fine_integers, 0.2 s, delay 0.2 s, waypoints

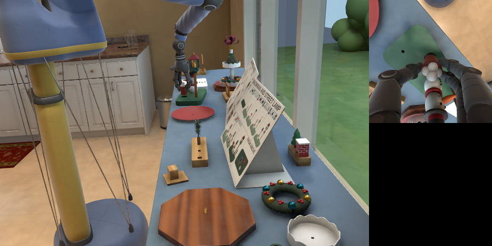R 654 27 87, 7 5 -100, -18 98 4, 31, tips 0 -27 176, 15 27 178, -15 25 177. Base. Camera -253 -1685 570, 43 83 -35, 87 -48 -8
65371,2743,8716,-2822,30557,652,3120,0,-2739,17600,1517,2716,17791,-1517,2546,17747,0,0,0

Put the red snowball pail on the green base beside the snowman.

65355,2720,7688,-2812,30517,657,1606,0,-1718,17322,1517,1822,17564,-1517,2023,17611,8,32,6
